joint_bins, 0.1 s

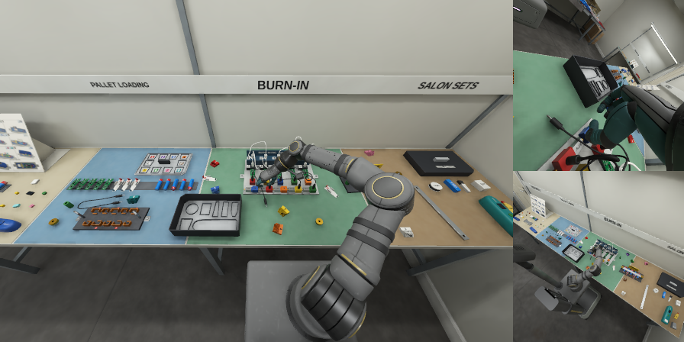R joints 47 62 70 93 -13 60 -96, 466 123 102, 5 15 -99, -32 94 13, 9, tips 14 24 91, 15 55 92, 6 37 62. Torso joints 548. Base. Head 0 48. Camera 19 159 699, 67 0 -74, 0 -100 0

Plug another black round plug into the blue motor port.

120 126 121 121 128 132 141 26 128 128 128 128 128 128 128 128 128 128 128 128 128 128 128
